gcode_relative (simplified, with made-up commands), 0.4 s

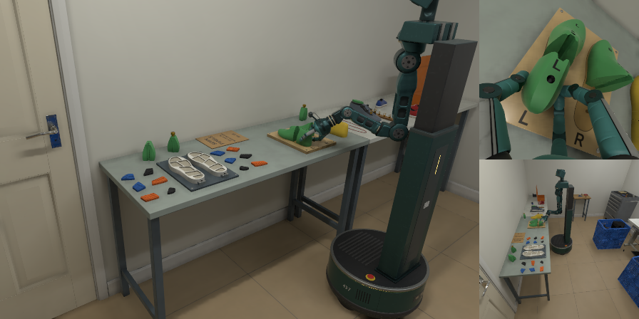R 415 221 55, 69 3 -73, 3 -100 -1, 37, tips 0 -61 152, 8 5 151, -8 5 150. Base. Camera -842 1698 776, 71 -57 -42, -61 -79 3

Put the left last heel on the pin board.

G91 G1 X0.0 Y0.0 Z0.0 A0.0 B0.0 C0.0 S49.4
M100 (thumb) 0.0 -32.6 2.0
M100 (index) 10.9 17.0 6.3
M100 (middle) -8.0 16.0 5.0
